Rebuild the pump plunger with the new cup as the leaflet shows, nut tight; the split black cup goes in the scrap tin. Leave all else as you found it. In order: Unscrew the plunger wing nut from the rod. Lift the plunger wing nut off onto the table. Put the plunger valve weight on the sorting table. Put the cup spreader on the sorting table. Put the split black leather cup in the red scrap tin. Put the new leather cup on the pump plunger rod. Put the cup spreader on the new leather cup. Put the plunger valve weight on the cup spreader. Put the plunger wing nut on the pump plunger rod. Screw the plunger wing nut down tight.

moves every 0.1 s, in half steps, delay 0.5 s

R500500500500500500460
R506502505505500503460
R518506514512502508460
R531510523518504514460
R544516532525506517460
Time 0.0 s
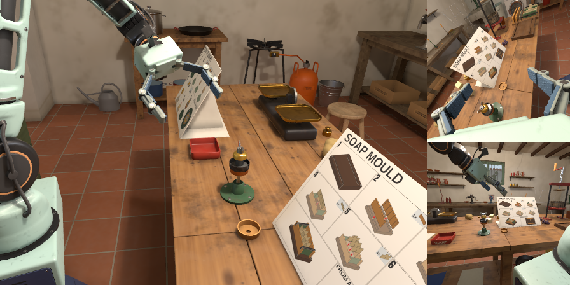C528 R487570416557554437420519443138e420489389

R549518536530506520460
R549518536532506521460
R549516536532506521472
R548518538530504520500
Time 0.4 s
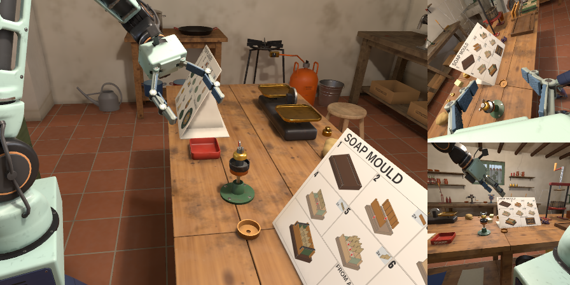C528 R491572419552562441418518446101e421489389

R550518539530504520500
R550518539532506521500
R547520535532506521500
R543524531532506521500
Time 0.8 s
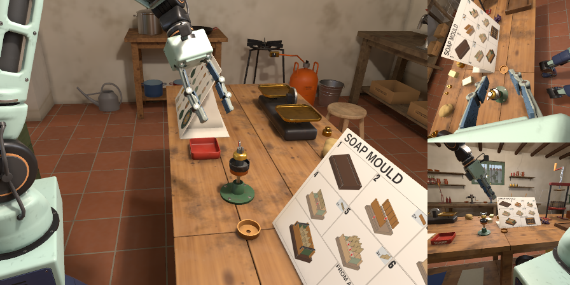C528 R502576428536583457412515456044e428491390

R533532528530506520500
R527542523529506522500
R520544517526506520500
R512540508520504515500
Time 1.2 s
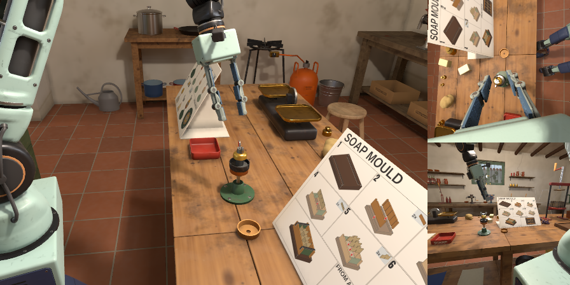C528 R512580435522594473408511462044e437495391

R504532506513502509500
R499520502508502506500
R499510502504502505500
R500504500
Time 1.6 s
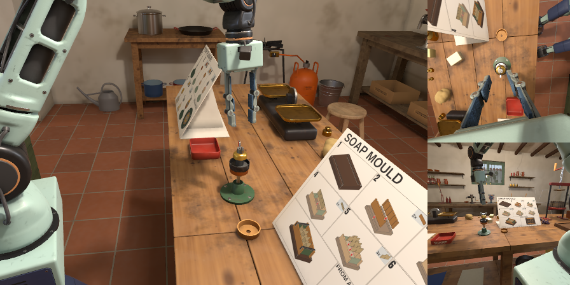C528 R518588440505600493405503468044e448499390

hold
hold
hold
R498510495501504498500
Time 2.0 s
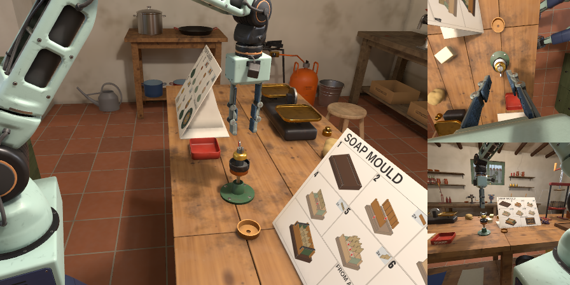C528 R519593441500600500405500470044e451501389

R496524491501508498500
R493536487500508500500
R494544490500508500500
R498540495
R498532499
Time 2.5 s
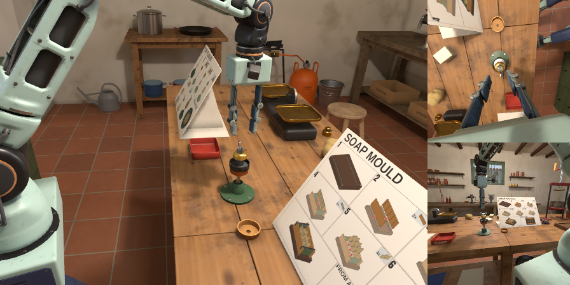C528 R518594441500600500404500471044e451501389

R500522500
R500512500500500500460
R500504500500500500460
R500502500500494500460
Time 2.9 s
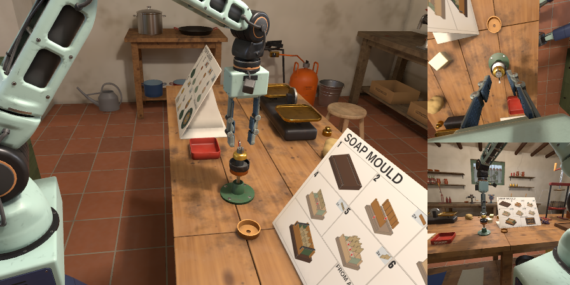C528 R517602439500600500403500476044e451501389

R500500500500462500500
R500500500500428500500
R500500500500406500500
R500500500500394500500
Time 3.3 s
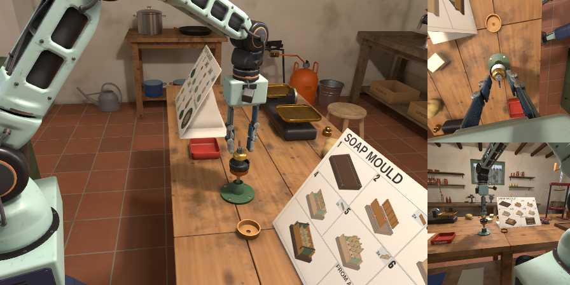C528 R517606439500600500403500476025e452502389

R500500500500392500500
R500500500500394500500
R500500500500392500500
R500500500500400500500
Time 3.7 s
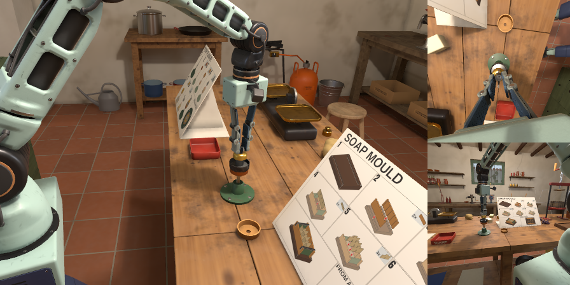C528 R517605439500600500431500428018e454502387

R500500500500438500500
R500500500500478500520
hold
hold
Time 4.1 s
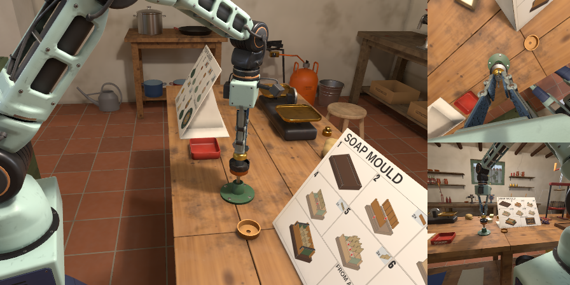C528 R517605439500600500505500400018e458503383

hold
hold
hold
hold
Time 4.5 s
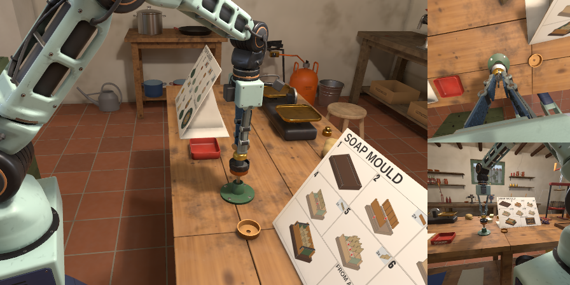C528 R517605439500600500523500403031e459504381

hold
R500486500
R498472499500502500500
R497468496500514500500
R498474490500528500462
R500484482500534500500
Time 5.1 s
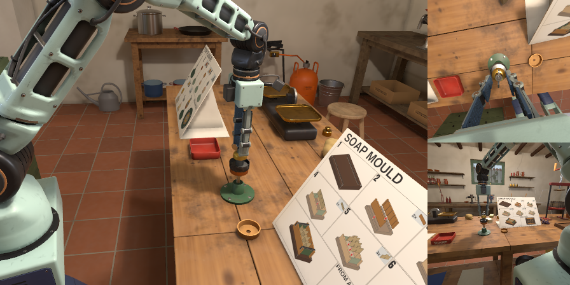C528 R517605439500600500523500403038e459504381

R499494475500534500500
R507500474500534500500
R516504477500534500500
R524520492500534500500
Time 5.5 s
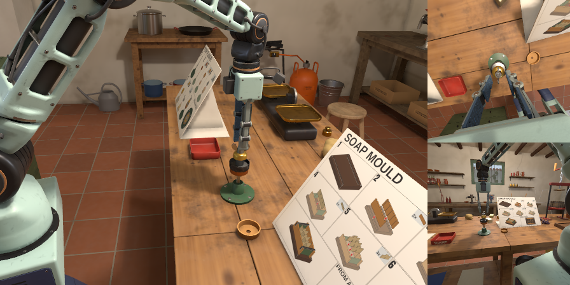C528 R517599437500600500509500400032e456502380

R531532509500534500500
R531526532500534500500
R523514548500534500500
R501504559500534500500
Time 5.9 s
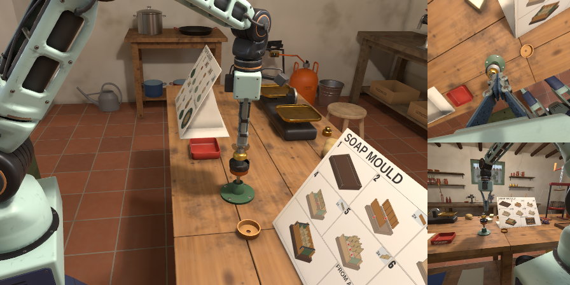C528 R519599432500600500483501402000e454500379

R478502556500534500500
R455498540501534498500
R442498517501534498500
R439498491500534500500
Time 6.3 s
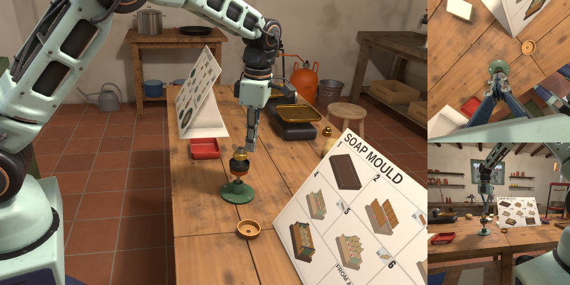C528 R525604438500600500461500408000e460506385

R449500467500534500500
R472500450502534501500
R494498441501536503500
R522498444499536502500
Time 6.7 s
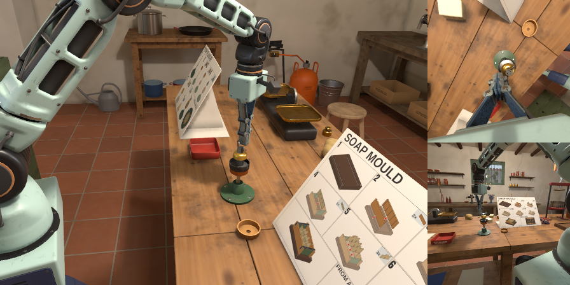C528 R515604446500600500436500423000e456504389

R543500457499534502500
R557500477500534500500
R559500503500534500500
R550500530498534499500
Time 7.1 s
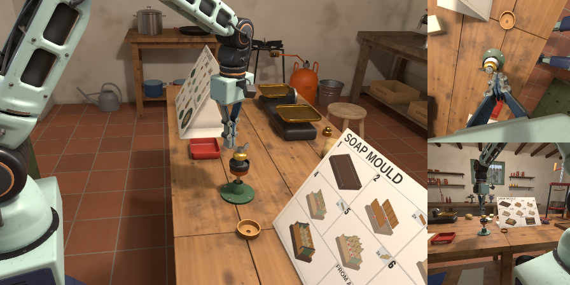C528 R510604436500600501418501443000e448498385

R538500549498534499500
R510500559500534500500
R486500558501534498500
R462498548501534498500
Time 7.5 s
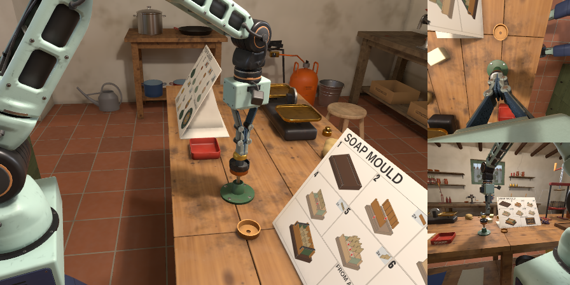C528 R520604432500600501407500463000e453501385

R445500528501534498500
R442500499500534500500
R444500478500534500500
R465500455500534500500
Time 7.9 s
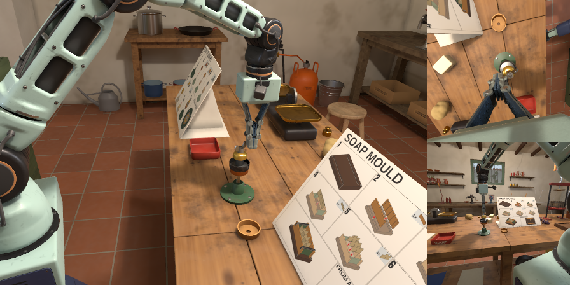C528 R524604443500600500401500488000e457506393

R482500443500534500500
R510500442499534502500
R533498449501534503500
R554500469499534502500
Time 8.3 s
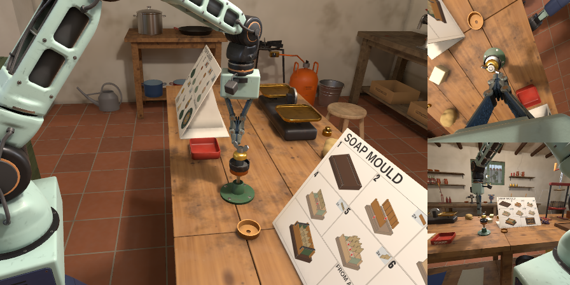C528 R511604443501600500402501518000e449501392

R561500491498534499500
R555500519500534500500
R544500541500534500500
R523500557501534498500
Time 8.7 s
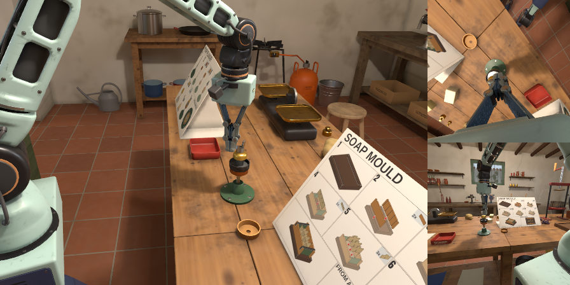C528 R514603432500600501409500542000e446498388

R498500562501534498500
R469500552500534500500
R451500538500534500500
R441498515500534500500
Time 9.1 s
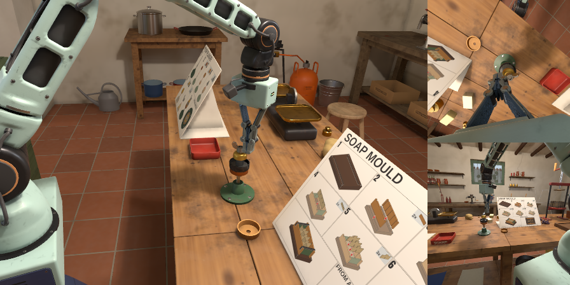C528 R524603435500600500421499562000e453504393

R442498486500534500500
R455500461500534500500
R473500448500534500500
R501500442501534503500
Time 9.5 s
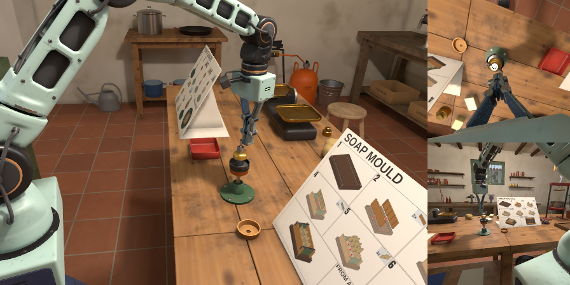C528 R518604447500600500443500582000e451505398

R524500445499536502500
R545500460499534502500
R557498482500534500500
R559500508500534500500
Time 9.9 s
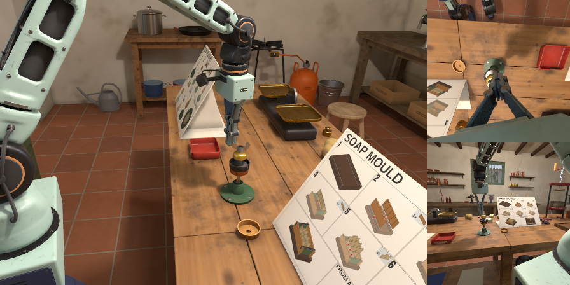C528 R510603440501600500463500593000e442498394

R553500532498534499500
R532500552498534499500
R507500560500534500500
R480500557501534498500
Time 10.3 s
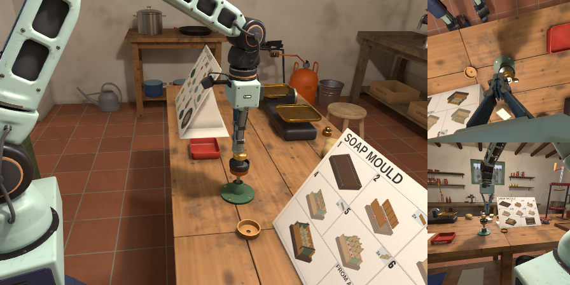C528 R517603432500600501488499599000e446499393

R461500545501534498500
R454500524501534498500
R461496505500534500500
R479480496500534500500
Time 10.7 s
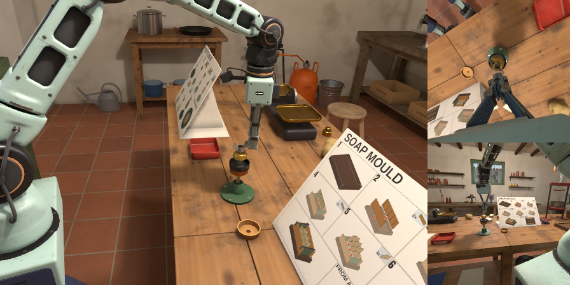C528 R525603442499600500518500598000e451506401

R497468492502534501500
R507472474502536501500
R508486459499534502540
R506494467500526500540
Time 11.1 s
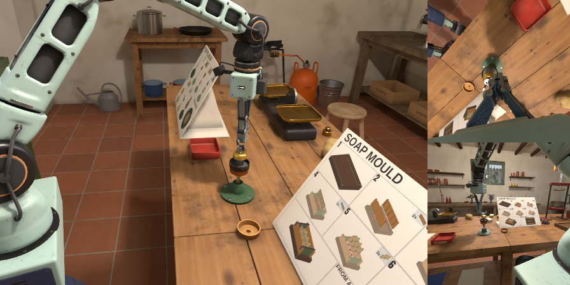C528 R516602446500600500542500591000e446504403

R506500480500518500540
R502502492500510500540e496502507
Re495502509
hold
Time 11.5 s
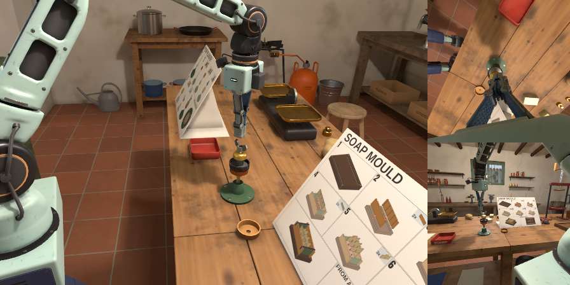C528 R517597441500600500564500577000e443501401

hold
hold
hold
R500508500
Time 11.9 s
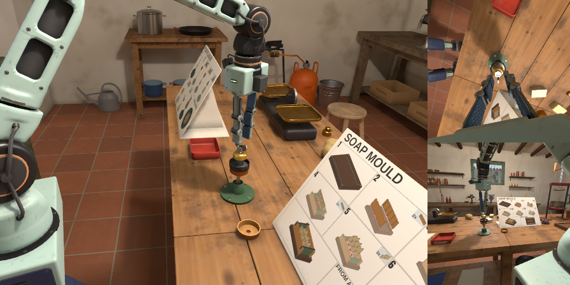C528 R518597439500600501569499573044e442501401

R499518497
R499526497
R499526497
R500520500
R500514500500500500460
R500506500500500500460
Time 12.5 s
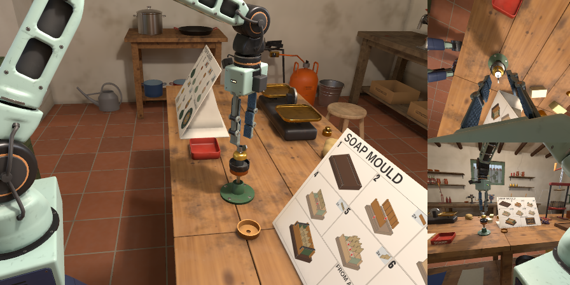C528 R518599439500600501569499573044e442501401

R500502500500494500460
R500500500498464499500
R500500500498430499500
R500500500500406500500
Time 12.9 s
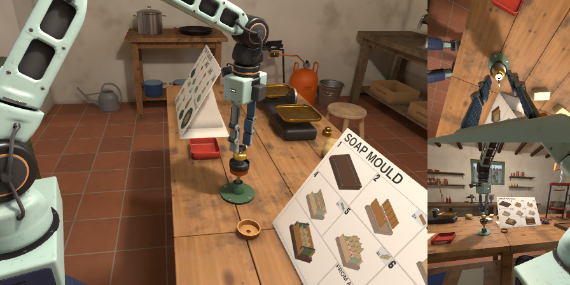C528 R517604439500600501569500573044e443502402

R498500499500396500500
R498500499500396500500
R498500499500396500500
R498500499499394502500
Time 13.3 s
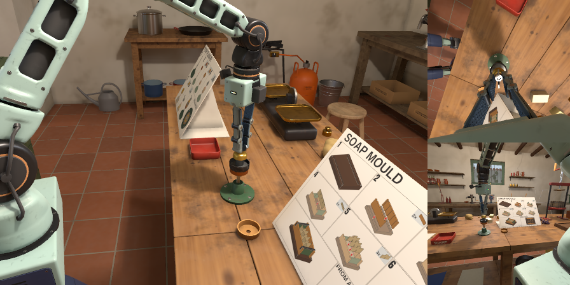C528 R518604439500600500547500588019e444502401

R498500499499392502500
R498500499500394500500
R498500499500396500500
R498498499500394500500
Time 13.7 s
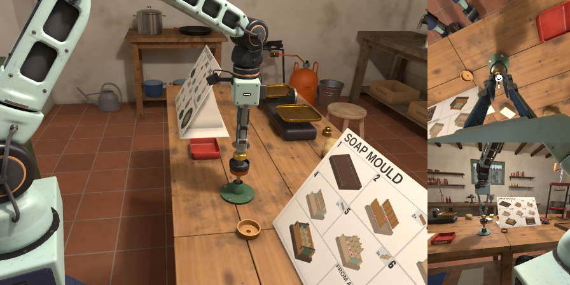C528 R517604439501600500471500596018e447501397

R498498499500394500500
R498496499500396500500
R498496499498396499500
R498494499498394499500
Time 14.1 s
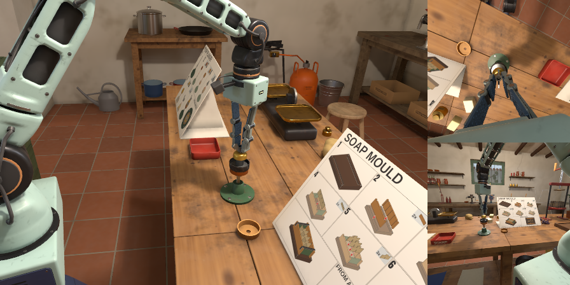C528 R517604439500600500416500554018e450501393

R498494499500394500500
R500494500502394501500
R500498500500402500500
R500498500500438500500
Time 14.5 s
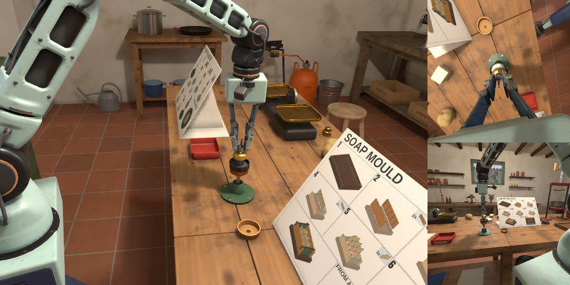C528 R517604439500600500403500477018e452502389

hold
hold
hold
R500486500
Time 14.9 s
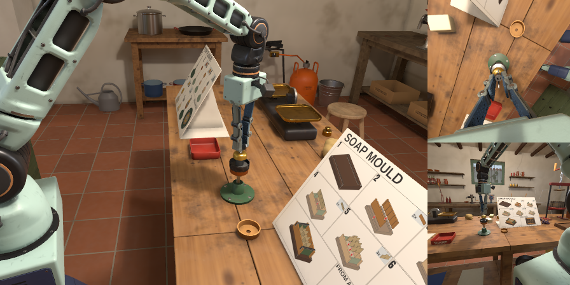C528 R517603439500600500455500411018e455502385

R497470496500498500500
R487464482500494500500
R475468465500486500500
R460484441500476500500
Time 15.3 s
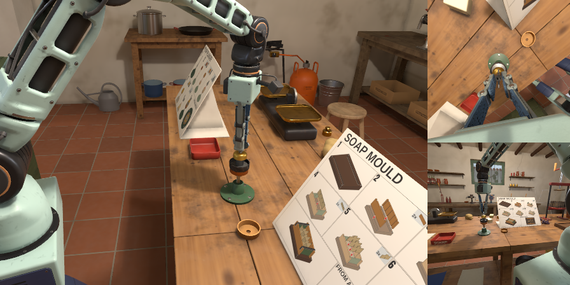C528 R517603439500600500464500407018e455502384

R452504423499470502500
R453532424499466502500
R460556439499462502500
R471580456497462501500
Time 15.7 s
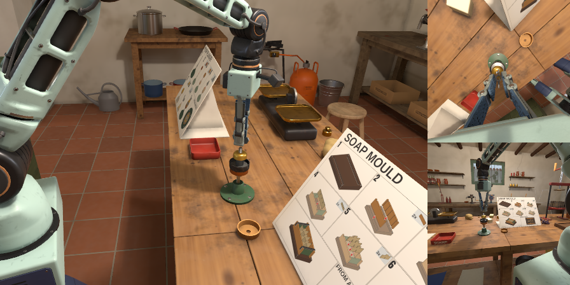C528 R515597436500600500467500406018e451498381

R481596468500464500500
R484604474500466500500
R486604475500466500500
R488594480500470500500
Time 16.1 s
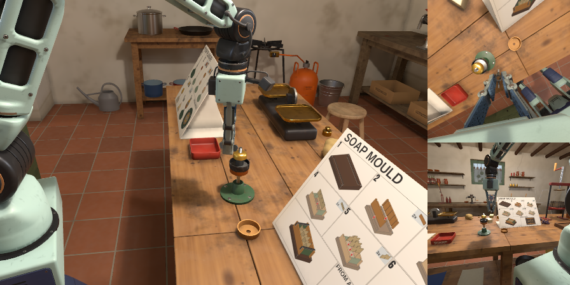C528 R505603420500600500494500400018e442493373

R489580486501478498500
R493562492501488498500
R497544496
R500528500
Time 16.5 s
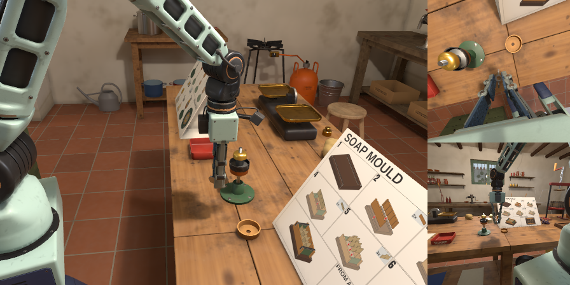C528 R501625413499600500521500402018e450497372

R500516500
hold
R501504498
hold
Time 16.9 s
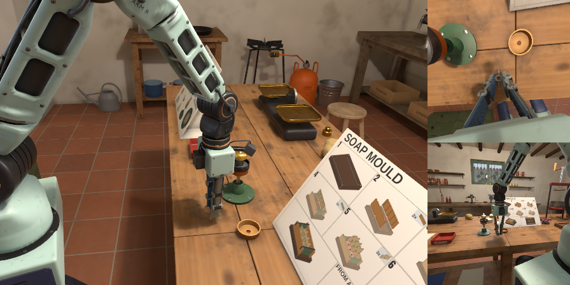C528 R499638411500600500532500405018e458502373

hold
R501504498500500500518
hold
hold
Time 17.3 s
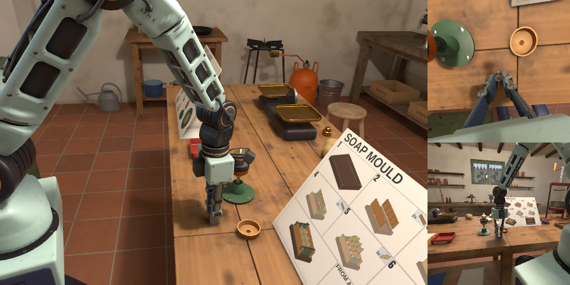C528 R499641411500600500532500405018e459502373

hold
hold
hold
R500494500
R500482500
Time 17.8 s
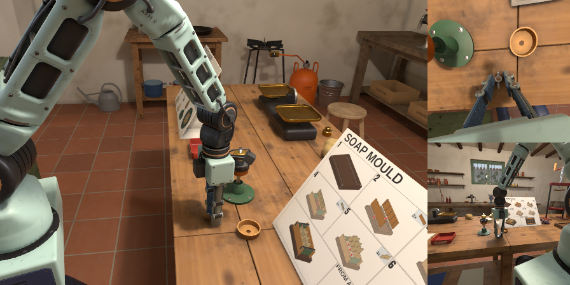C528 R499641411500600500532500405037e459503373

R501460503
R502434505
R506416510502498496500
R511408517503494490500
R515404523505490487524
